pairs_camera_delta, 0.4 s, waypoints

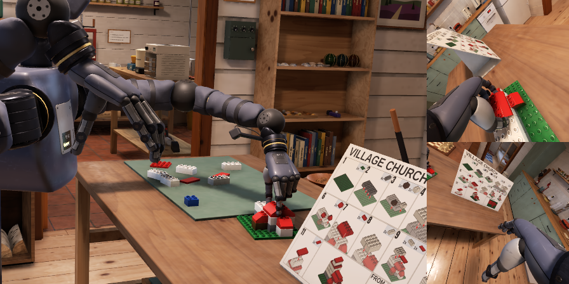R -144 12 870, -5 98 19, 100 6 -1, 96, tips 15 -12 123, 21 106 124, 4 106 125, -13 107 122, -28 104 102. L 151 161 1464, -5 98 20, -24 -20 95, 38, tips 14 -11 124, 14 -83 125, 6 -45 63, -10 -43 56, -22 -42 51. Base. Camera 1295, 5 -98 -19

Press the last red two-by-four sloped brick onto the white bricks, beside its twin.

R: position x=+0 y=+0 z=+0 | L: position x=-1 y=+4 z=+2 rotation rx=+0.1 ry=+0.0 rz=-0.2 grip=-16 thumb thumb_x=+4 thumb_y=-44 thumb_z=-13 index index_x=+6 index_y=+43 index_z=-13 middle middle_x=+0 middle_y=+0 middle_z=+0 ring ring_x=+0 ring_y=+1 ring_z=+0 little little_x=+1 little_y=+1 little_z=+1 | base forward=+0 left=+0 turn_left=+0.0
